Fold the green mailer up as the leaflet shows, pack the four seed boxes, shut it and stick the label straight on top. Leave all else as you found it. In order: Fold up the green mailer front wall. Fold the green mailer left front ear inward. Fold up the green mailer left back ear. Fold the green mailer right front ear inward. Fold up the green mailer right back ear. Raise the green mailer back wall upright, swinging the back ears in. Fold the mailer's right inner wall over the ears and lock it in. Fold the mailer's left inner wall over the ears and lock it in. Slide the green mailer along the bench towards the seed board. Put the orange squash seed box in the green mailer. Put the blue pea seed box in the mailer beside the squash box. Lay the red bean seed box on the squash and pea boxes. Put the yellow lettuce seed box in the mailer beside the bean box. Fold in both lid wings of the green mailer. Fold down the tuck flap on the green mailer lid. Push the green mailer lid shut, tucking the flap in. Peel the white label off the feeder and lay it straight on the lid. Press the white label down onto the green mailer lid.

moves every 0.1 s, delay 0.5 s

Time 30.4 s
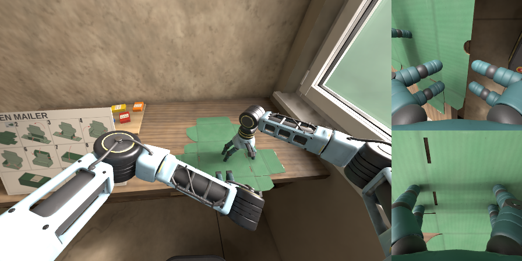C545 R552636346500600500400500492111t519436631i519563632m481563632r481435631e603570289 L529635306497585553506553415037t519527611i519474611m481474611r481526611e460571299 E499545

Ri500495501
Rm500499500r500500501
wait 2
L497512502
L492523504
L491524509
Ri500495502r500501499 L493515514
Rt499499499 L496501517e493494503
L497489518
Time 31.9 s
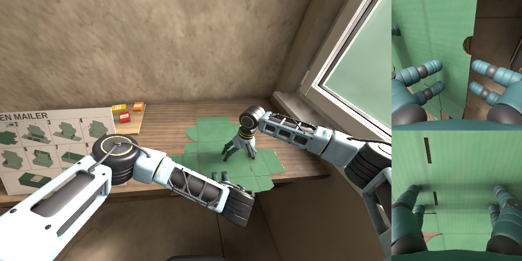C545 R552636346500600501400500492112t519436631i519564631m481564631r481436631e603570289 L526641309497585553506553415037t519527611i519474611m481474611r481526611e457573299 E499545

R503515496 L492485540497500500500t500494498i500507497m500507497r500491497e487487503
L492499541495500500500t500493497i500509496m500509496r500489495
Rt500500501 L494510539494500499500t500495498i500505498m500505498r500492497
Ri500493502 L495520534494500499500t500498498i500501499m500501499r500496497
L497525527494500500500t500497498i500502499m500502499r500496497
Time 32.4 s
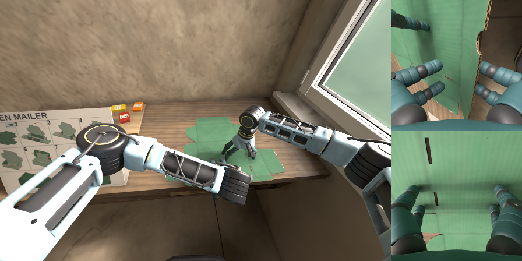C545 R552636346500600501400500492112t518436631i519565631m481564631r481436630e603570289 L523629318497585553506553415038t519528612i519474611m481474611r481528612e452566302 E499545

L498520517496500500500t500502501i500495502m500495502r500501501
L499512510499500500500t500503503r500503503
R503516498 L499497499503499501500t500504503i500494503m500494503r500504503
R503517498t501501500 L499480486506500501500
Rm500498500 L495468469507500501500r500504503e492483502
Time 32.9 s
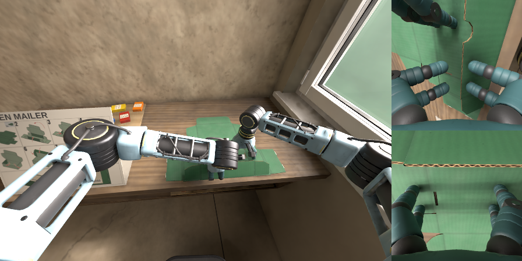C545 R552636346500600501400500492112t518435631i519564631m481564631r481436631e603570289 L521629333497588547506547412025t519522609i519481608m481481608r481522609e448565302 E499545

Rt501502500r500502501 L492461457505501501500e490480502
R503516498i500493502 L490467459504508501500t500502501i500497501m500498501r500503501e482479502
R503515498 L489477467503518501500
Rt501502501r500503501 L486487477503531501500
R503515498 L484492482504540500500i500499500
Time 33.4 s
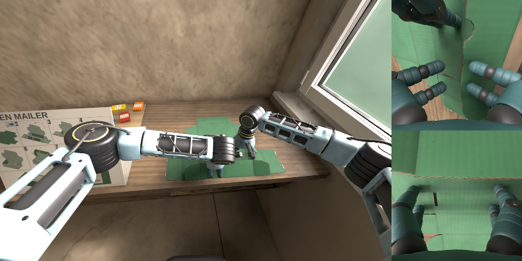C545 R552636346500600500400500491112t518435631i519564631m481564631r481435631e603570289 L520629334497589546506546411031t519524609i519476610m481476610r481523609e447565302 E499545

Rt501502501m500497501 L482496486505546500500m500499500e439489488
Rr500503501 L482499489505549500500e436488481
Ri500492503m500497502 L483500491505549500500e437489476
Rt501503502r500504502 L484501492505549499500e442489472
L484502493505549499500e448489470
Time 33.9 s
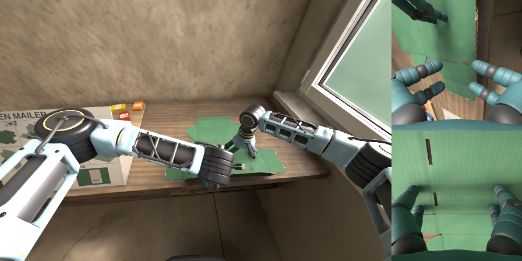C545 R552635346500600500400500491112t518435630i519565631m481565630r481435631e603570289 L516615319507585552490552415037t519527611i519474611m481474611r481526611e438557303 E499545

L484504494505549499500e459486472
Ri500492503 L487511496505543499500e474490480
R503516498r500504501 L492516498504535498500e487493489
Rt501504501i500491503m500496501r500505501 L496514500502522499500
L500508501
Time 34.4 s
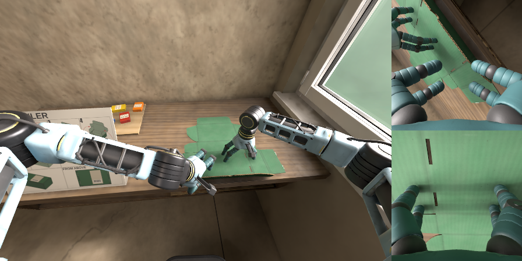C545 R553636346500600500400500491112t518435631i519565631m481565631r481435631e603570289 L509615314541581541439558446037t519527611i519473611m481474611r481526611e413553295 E499545

L501503501500504500500
hold
hold
Rr500505502
L502509506
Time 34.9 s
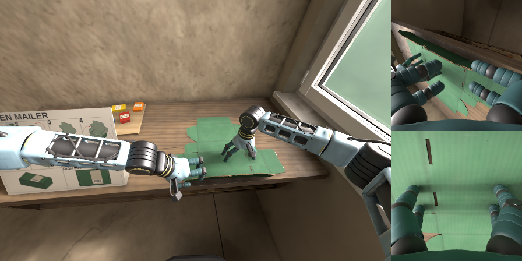C545 R553636346500600500400500491112t519435631i519564631m481564631r481435631e603570289 L504620311560578517422562492037t519527611i519473611m481473611r481526611e401550288 E499545

Rt501505502 L503523515500501501500
Rm500496502 L504528526
Rr500506502 L504519535
Ri500490503 L507507539
L513499541
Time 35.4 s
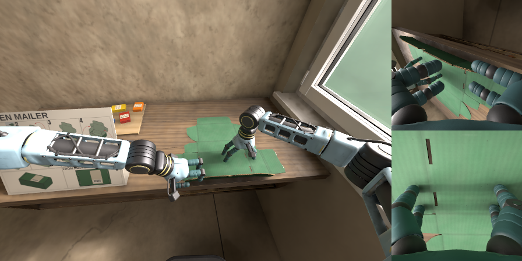C545 R553636346500600500400500490112t519435631i519564631m481564631r481435631e603570289 L504620311561578515422562495037t519527611i519473611m481473611r481526611e401550288 E499545

L522497537500500504500e530499518
Rt501506502 L532498530500500508500e542494522
L540501517500500512500e552490523
Rr500506503 L543505503500499514500e556489520
Rm500495502 L541508491500499514500e554488515
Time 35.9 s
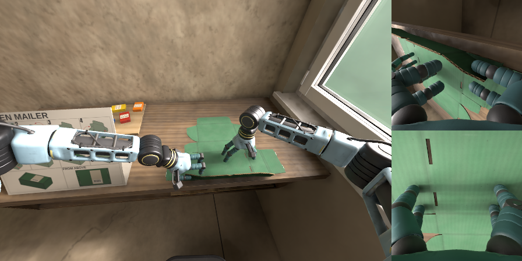C545 R553636346500600500400500491112t519435631i519564631m481564631r481436631e603570289 L505628323560579514421561495037t519527611i519473611m481473611r481526611e406553292 E499545

L535510481500499513500
Rm500495501r500507502 L525509481500500509500
L514507487
Ri500489503 L500499501500500499500
Rm500494502 L484491516500500494500
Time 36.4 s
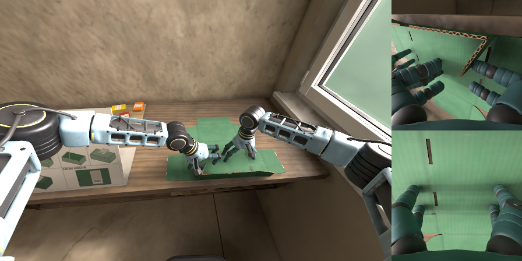C545 R553636346500600500400500490112t519436631i519565631m481565631r481436631e603570289 L519628331549586513413550495037t519527611i519473611m481473611r481526611e424551300 E499545

L468485522500500489500
L454482518500500486500e438505483
L448485517499500487500e437507478
L447491524498502492500
L451500536495503498500
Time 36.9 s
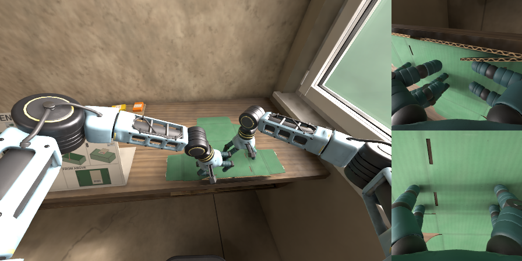C545 R552636346500600500400500490112t519436631i519565631m481565631r481436631e602570289 L525630326541590513409542495037t519527611i519473611m481473611r481526611e436549302 E499545

Ri500488503 L455508548493504502500
Rt501506502i500488504 L464518554493504503500
L475527557495503503500
L488534547e532526511
Rm500494503 L498535529e527521508
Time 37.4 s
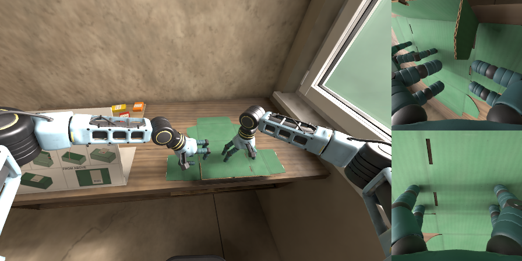C545 R553636346500600500400500490112t519436631i519565631m481564631r481436631e603570289 L506624335555583512417556496037t519527611i519473611m481473611r481526611e415552296 E499545

Rt500506502m500493503 L505528513e518514504
L510517504e512508503
Ri500487504r500507502 L513507503e510503502
Rt500507502 L516504501r500501501e511502503
R503515498m500493502 L515503502e510502503
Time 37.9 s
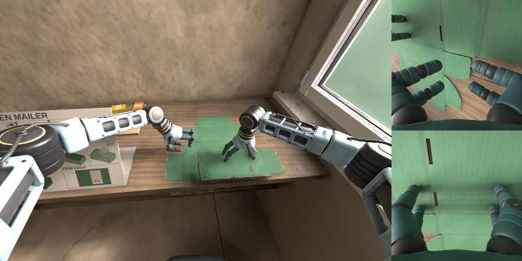C545 R553636346500600500400500490112t519436631i519565631m481564631r481436631e603570289 L493633356553585502416553495037t519527611i519473611m481473611r481526611e418563297 E499545

Le506501502
L509501501
Rr500508503 L509498501t500501501
L509494501
L510488500
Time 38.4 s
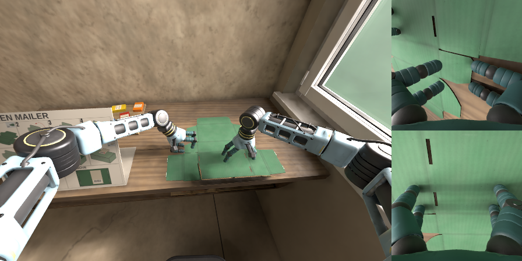C545 R553637346500600500400500491112t519436631i519564631m481564631r481436631e603571289 L497638359552585503415553495037t519526610i519473611m481473611r481526610e425567299 E499545

L513482500
L517476500
L524475501
Ri500488503r500509503 L532476501t500498499
L538483502t500499499r500499499e523490506
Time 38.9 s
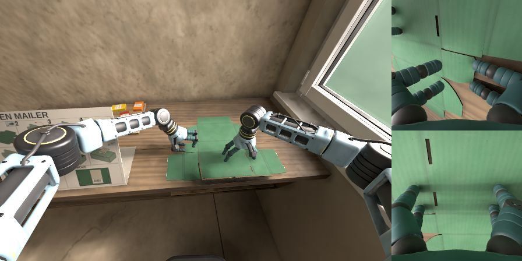C545 R553636346500600500400500491112t519436631i519564631m481564631r481435631e604570289 L498636359552585503415552495039t519528612i519473611m481473611r481528612e426566300 E499545

Rt501508503 L542491502500500500500
R503516498 L541502502500500502500
Rm500494502r500509503 L539513502500500505500r500503503
L535523502499500509500t500504504
L530530501499500512500t500506505r500507505
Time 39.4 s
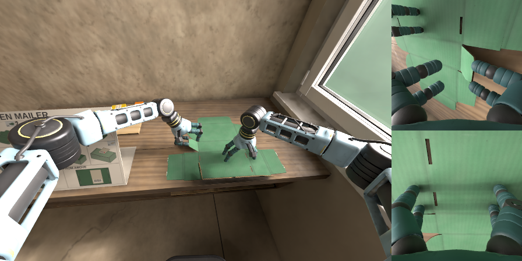C545 R553636346500600500400500491112t518436631i519564631m481564631r481435631e604570289 L504625359552585503415552495037t519526610i519473611m481473611r481526610e428561301 E499545

L524535501499500514500t500508505r500509506
Rr500509502 L521531502500500514500t500503501r500504502
Ri500487504m500493502 L516525501500500511500r500501500
R502515497 Lt500499499r500500499
Rr500508502 L499498500501499503500r500499499
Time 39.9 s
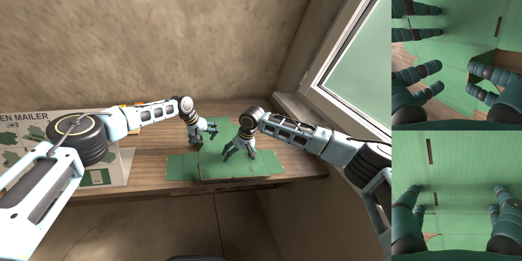C545 R553637346500600501400500491112t519436631i519565631m481564631r481436631e603570290 L518627360545589502411545495034t519524610i519473611m481473611r481523609e442561303 E499545

Rt500506502 L487480499t500499499
Ri500487504 L472464499500500502500e455466512
L459455497500500505500e451461510
Ri500486504 L455457489499500510500e456458504
Rm500493503r500507503 L459463476498500514500
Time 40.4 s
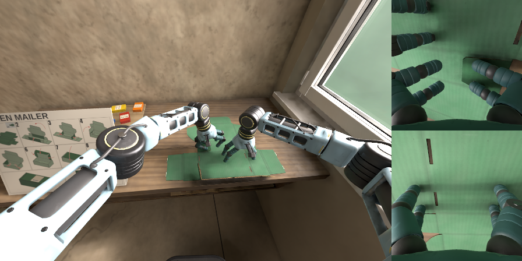C545 R553637346500600500400500491112t519436631i519564631m481564631r481437631e602570289 L524637360531595501405531495038t519527611i519473611m481473611r481527611e463567299 E499545

L470472458498500519500
L484481440497500522500e487459493
Rm500493502 L494489442498500519500e498467494
Rr500507502 L498495461498500513500
hold
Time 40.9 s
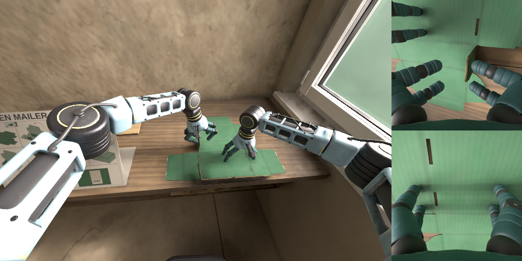C545 R553636345500600500400500491112t519436631i519564631m481564631r481437631e603570289 L510622358525597502403525494037t519526611i519473611m481473611r481527611e447554303 E499545

hold
hold
hold
Lt500501501
Lt500505507i500495506m500495506r500505506
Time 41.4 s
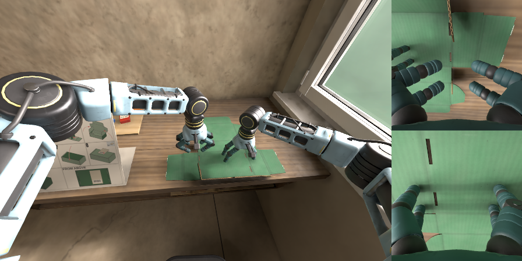C545 R552636346500600501400500491112t519436631i519564631m481564631r481436631e603570289 L503615338501600501400501494037t519526611i519473611m481473611r481527611e440539301 E499545

Lt500517516i500483516m500483516r500517516
Rr500506502 Lt500530519i500469520m500469520r500531520
Lt500533513i500470515m500469515r500530515
Lm500479507
Lt500511501i500486501m500486501r500514501
hold
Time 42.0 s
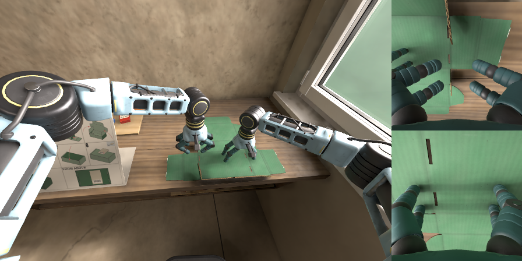C545 R553636345500600500400500491112t519436631i519564631m481564631r481436631e603570289 L503615337500600500400500494042t519529615i519471614m481471614r481529614e441538301 E499545

Lt500501500
R502514498
R502506498
R502498498
R502489498t500506501
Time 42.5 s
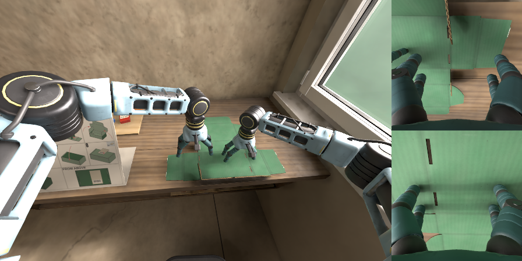C545 R553636345500600500400500491112t519436631i519564631m481564631r481436631e603570289 L503615337500600500400500494112t519566631i519437631m481437632r481563632e441538301 E499545

R501483498i500490503m500495502
R500483498t501500500i500496501m500501500r500501500
R500489498t500498499i500506498m500503499r500498499 L502500497t500498500i500502500m500502500r500498500
R508494498t500501500i500503499m500498500r500502500 L514508495t500494502i500510503m500510503r500490503
R517495498t500501499i500505497m500499499r500501499 L527518493t500496500i500505500m500505500r500495500
R525493497t500501499r500501499 L527528493t500497499
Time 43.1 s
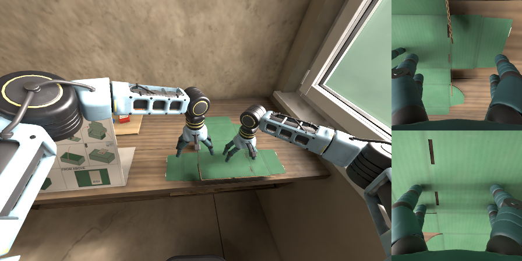C545 R553635344500600499400500490100t519440633i519557633m481560632r481439632e603570287 L503615337499600500400499494112t519566631i519434631m481434631r481567631e440538299 E499545

R527492497t500506501i500492501m500491502r500510502 L519534495t500498499i500501498m500501498r500499498
R526492496t500502500i500499499m500499499r500502499 L508539497t500497499i500502499m500502499r500498499e514522503
R524492496t500504500i500498499m500498499r500502499 L502540498t500496500i500504499m500503499r500497499e510521502
R521493495500500501500r500499498 L499536499t500495501i500508502m500507502r500493502e508518501
R519492492500500503500t500502499i500498499m500499499r500502499 L499530498t500486502i500520503m500520503r500480503
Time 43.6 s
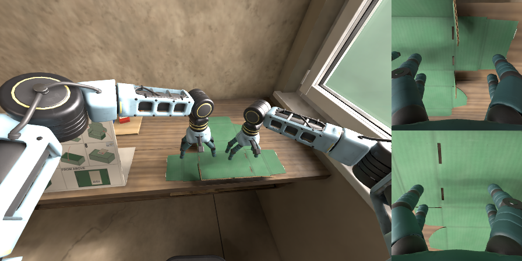C545 R555630344500600500400500490098t519442632i519556633m481558633r481442632e605568286 L507618336499600500400499494106t519562632i519439633m481439633r481561633e444540300 E499545

R515491488500501507500t500503499i500497499m500497499r500504499 L499524499t500499500i500499500m500501500r500499500
R511490485501502511500t500504500i500496500m500496500r500505500 L498520498500501500500t500503499
R507492484501502514500t500505500i500496500m500496500r500505500 L499522499500502500500t500506499m500495498r500504498
R505492484500502515500t500505500i500495500m500495500r500505500 L501521499499504500500t500506499i500494498m500495498
R499501502500500500500t500504500i500495500r500505500 L499501502500500500500t500505500i500495499m500497499r500501499
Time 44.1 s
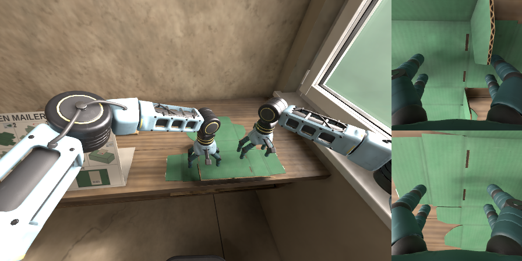C545 R566627342499600500400499490092t519446632i519554632m481555632r481446632e611566280 L512633335499600500400499494098t519557631i519443631m481443631r481557631e450549301 E499545

Rt500503500i500495500m500496500 L498501502t500504499i500494499m500499499
Ri500498500m500498500 Lm500501500
Rt500515499i500478499m500478499r500522499 Li500497500r500498500
Rt500528496i500460492m500459493r500541492 Lt500499500m500502500
Rt500499499i500501499m500499500r500499499 Lt499500500i500498500m500501500r500499500
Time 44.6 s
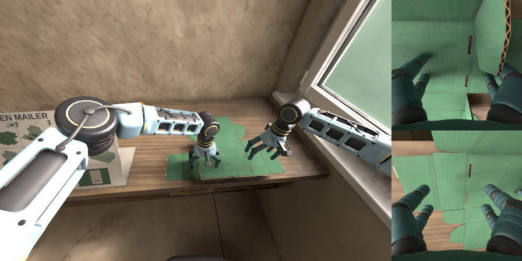C545 R571623338484599502402484492081t519452631i519549631m481551631r481451631e619565272 L513636337500600500400500495090t519554631i519448631m481444631r481556631e451551303 E499545

R501494489500501508500t500497491i500500484m500500485r500499484 L499503499t499501501i500498500r500500501
R503486472501502521500t500499483i500507484m500506483r500492484 L499508499i500498500m500500501r500501501
R506478457502503533500i500498484r500502484 L499509497500501500500t500500501
R507474449502504539500i500498492m500497491r500502492 L498510494500503499500i500499500
R503485450502504534500t500503498i500493496m500493496r500507496 L498510493500504499500
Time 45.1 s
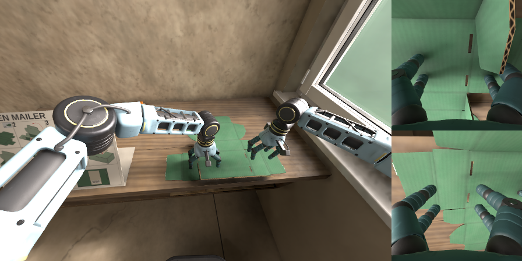C545 R570624338488599501401488492046t519467630i519530631m481532631r481471631e618565273 L512636336500600500400500494099t519557630i519443631m481443630r481556630e451550301 E499545

R497504454501503525500t500502497i500499497m500498497r500501497 Lt500499501i500501501
R493514465500502515500t500507496i500490495m500490495r500510495 Lt501498501m500501501
R494512479t500500498i500502499m500502499r500498499 Li500502501
Rt500505497i500493495m500493495r500507495 Li500503501r500499501
R499502498500500501500t500497501i500505501m500505501r500495501 Lt501497501i500507502m500507502r500495502
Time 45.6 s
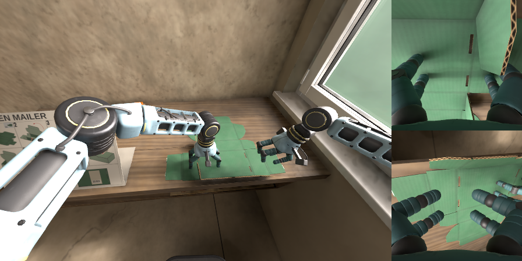C545 R571618327458591504409459494040t519472613i519528614m481528614r481472614e626562256 L513636336500600501400500495101t518558631i519441631m481443631r481557631e451551302 E499545

Lt501493501i500512502m500512502r500489502
R499500500 Lt501489502i500518503m500518503r500483502
Li500519503m500519502r500482502
Rm500501500 Li500516503m500516502r500484502
L499512498t501493501i500511501m500510501r500490501
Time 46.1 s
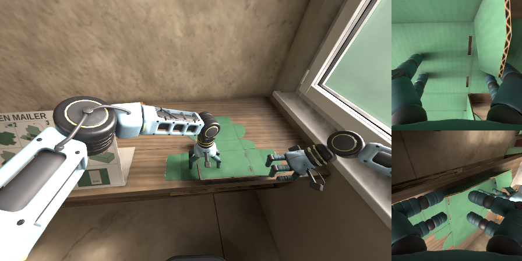C545 R569620314439579507421439496031t519476610i519523610m481523610r481477610e630557241 L512636336499600501400499497102t518558631i519440631m481442631r481557631e450551302 E499545

Lt501496501i500507501m500504501r500494501
L499513498t501497501i500505501m500502501r500496501
Lt501498501i500503501m500500501r500497501
Lt501498500i500502500m500499500r500498500
Lt501499500i500501500m500498500r500499500
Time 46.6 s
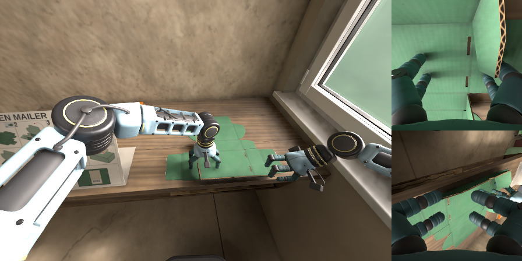C545 R569620314438579507421439496037t519474611i519526611m481526611r481474611e630557241 L512635336500600501400500498094t518555631i519445632m481448632r481553632e450551302 E499545

Li500501500m500497500
Li500499500r500500501
R497511504 Lm500496500
R494529511 Lt501500500r500501500
R492532521
R492518531
R490501538
R484492540e489512534
R475492534500500496500e487509535
R466494525501500492500e486506534
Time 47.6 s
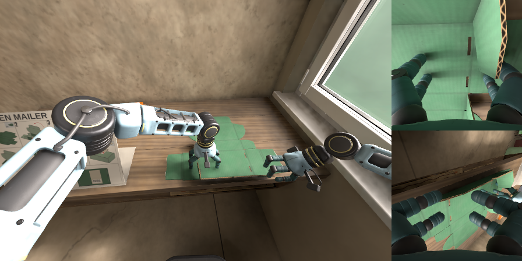C545 R569624315438578507421438496037t519474611i519527611m481526611r481474611e630558244 L513636336500600501400500498094t518556631i519446631m481449632r481554631e450551303 E499545

R460499512501500488500
R458504498502500486500
R461508487502501486500
R467512479501501487500
R477511481501500491500
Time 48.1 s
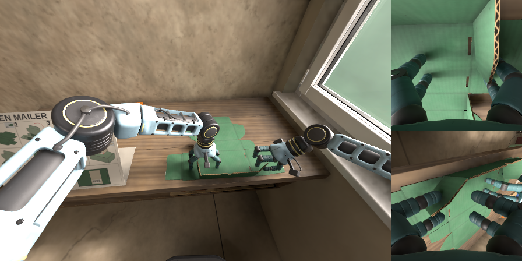C545 R563627329439579506421439496037t519473611i519527611m481526611r481473611e626565258 L513636336501600501400501498095t518556630i519446631m481449632r481555631e450551303 E499545

R488507488t500501499
R502498502500500502500
R517488516499500508500
R534481522499500512500
R547478520499500515500t499500500
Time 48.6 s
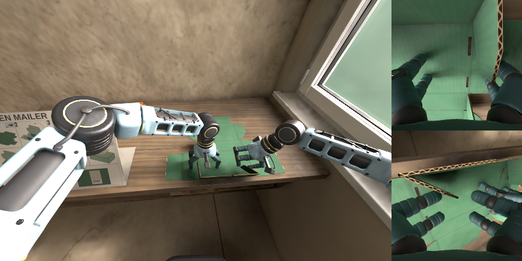C545 R548629329455589508411455495037t519473611i519527611m481526611r481473611e621567268 L513636336501600501400501498095t518556630i519446631m481449632r481555631e450551302 E499545

R552484524498500512500t500499501
R550493534496498507500
R543503547494497501500e481506533
R537511557493495496500e467507550
R526520561494496495500
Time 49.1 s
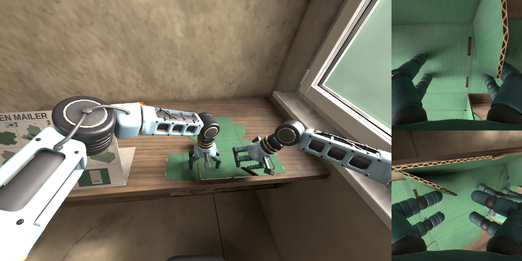C545 R550627330452588507412452495036t519474610i519527611m481526611r481473611e622567266 L513636336501600501400501498095t518556630i519446631m481449632r481555631e450551302 E499545

R513529562
R502535548
R496535528
R492527511
R489516503
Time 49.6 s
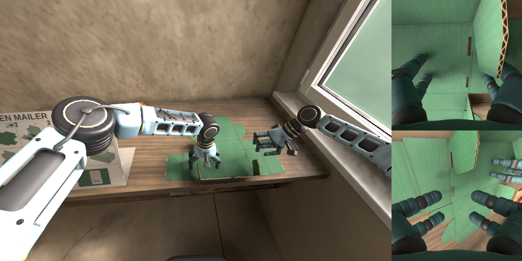C545 R570624345444583500418444496037t519473611i519527611m481526611r481473611e618568272 L513636336501600501400501498095t518556630i519446631m481449632r481555631e450551303 E499545

R487507500
R485504499
R487503500500500499500
R490502500
R493501500
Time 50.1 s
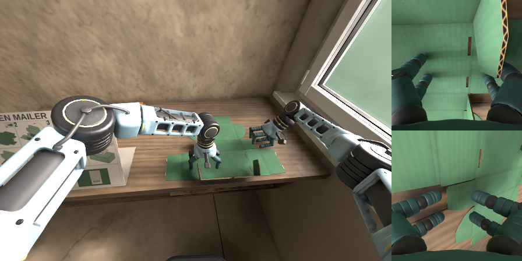C545 R574637362445584496416445495037t519473611i519527611m481526611r481473611e599574290 L513636335501600501400501498095t518556630i519446631m481449632r481555631e450551302 E499545

R493498500r500499501
R492493500r500499501
R491488500
R488481500
R484476499t500502499i500497499m500497499r500503499
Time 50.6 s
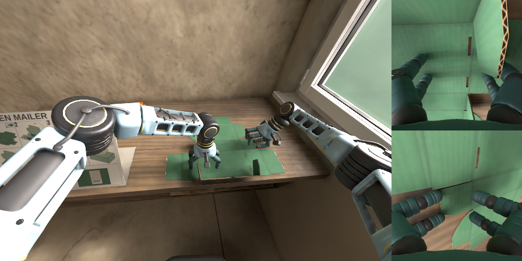C545 R570638363447585497415447495036t519474610i519527611m481526611r481474610e599574290 L513636336501600501400501498095t518557630i519446631m481449632r481555631e450551303 E499545

R476474499t500504498i500495498m500495498r500506498
R469476498
R463483498t500504498i500496498r500506497e500492501
R460491498499500500500m500497499 L498513498
R461502498500500497500i500499500m500499500r500501500
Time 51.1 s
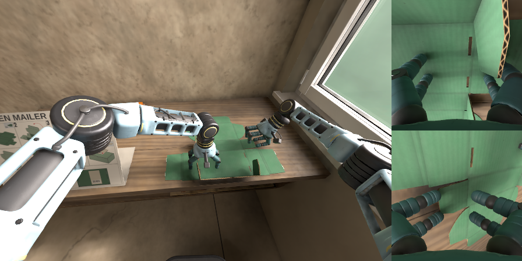C545 R569634362447585497415447495038t519472612i519527611m481526611r481472612e600573289 L512636336501600501400501498095t518557630i519446631m481450632r481555631e449551302 E499545

R463511498500500494500t500497503i500501501m500501501r500498502
R468521498501500491500t500496503i500502501m500502501r500496503
R472528498501500488500i500503501m500503501
R478532499501500487500t500500501i500497499m500496499r500500501
R481529499501500487500t500498501i500502501m500502501r500497501
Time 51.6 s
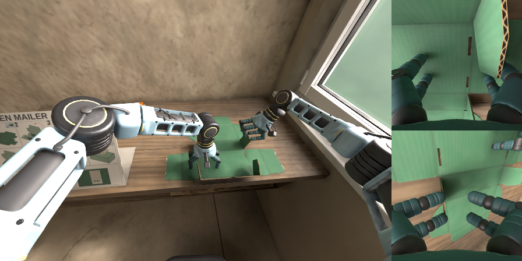C545 R559624362448585497415448495026t519479607i519521609m481522609r481479608e602569290 L513636336501600501400501498095t518556630i519446631m481449632r481555631e450551303 E499545

R486523499501500489500
R492514500t500499500i500501500m500502500r500499500
R502499502505501495500t500497500i500503500m500503500r500498500
R513485504511503495500i500501499m500501499r500500499
R520480508515504492500t500499499e525482489
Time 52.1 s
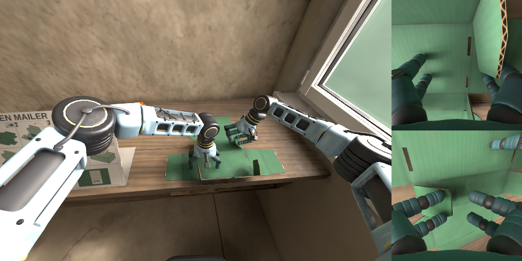C545 R546631361460592498408460495030t519477610i519523610m481523610r481477610e597570293 L513636335501600501400501498095t518556630i519445631m481449631r481554631e450551302 E499545

R523485513514503490500
R523493518512502488500i500499499m500499499r500501499
R522498520510501487500t500503499i500495498m500495498r500505498
R522500521509501486500t500504498i500494497m500494497r500506497
R522500521509501486500i500494497m500494497r500506497
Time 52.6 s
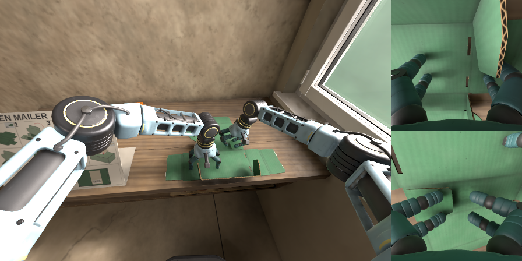C545 R545635361471596503404472494034t519475610i519525610m481525610r481476610e596570293 L513636335501600501400501498095t518556630i519445631m481449632r481554631e450551302 E499545

R517501517507501489500t500504501i500496501m500496501r500504501
Ri500497502m500497502
R504501504t500503501i500497502r500502502
Rt500501500i500500501m500500501r500500501
Rt500504498i500495497m500495497r500505497
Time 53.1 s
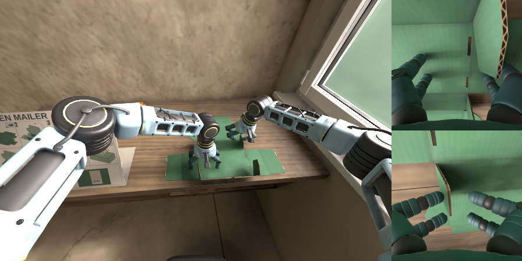C545 R555631369488597521401489494028t519477608i519521608m481521608r481479608e599565292 L513636335501600501400501498095t518556630i519445631m481449632r481555631e450551302 E499545

Rt500501500i500500501m500499500r500500501
Rt500502499i500496498m500496498r500504498
Rt500499501i500501501m500501501r500499501
Rt500502500i500497499m500497499r500503499
R500500501t500503501i500499501m500499501r500501501
